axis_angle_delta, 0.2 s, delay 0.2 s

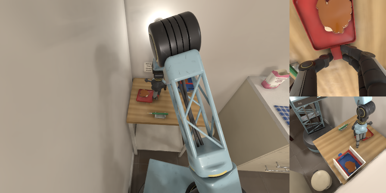R 685 261 30, 3 -4 -100, 98 -22 3, 25, tips 0 -25 175, 30 15 176, 0 24 178, -30 94 176. Camera 14 213 812, 63 14 -77, 22 -98 0

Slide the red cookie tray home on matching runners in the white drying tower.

position: 0.0 -0.2 -0.3; rotation: -0.80 0.45 0.39 0.4; gripper: 1.0; thumb: 0.0 2.3 -0.9; index: 0.0 -1.3 -0.5; middle: 0.0 -2.4 -0.9; ring: 0.0 0.0 0.0
